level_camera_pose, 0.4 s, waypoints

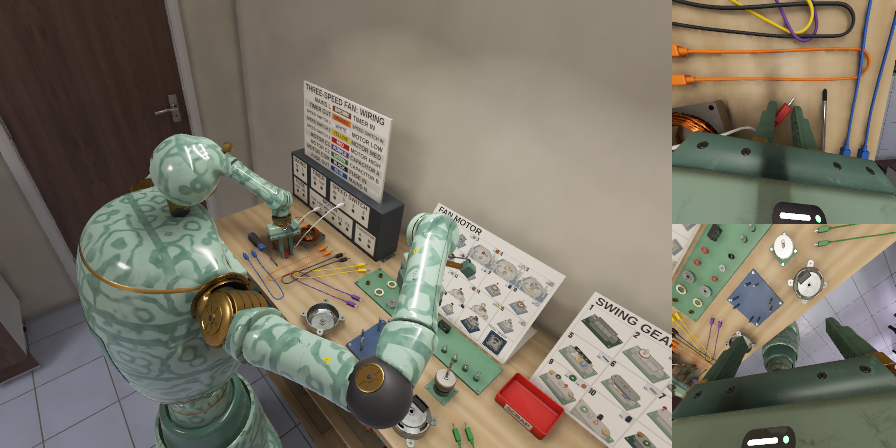R 190 622 525, -1 100 1, 17 1 -99, 110. L -146 914 1023, 11 97 -24, -92 1 -39, 22. Base. Camera 932, 2 60 80, 100 -4 0
R547655381499600501517501401110 L463729506511597476408501461022 B500500500

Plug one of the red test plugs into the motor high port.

L461715512526577441408501460022
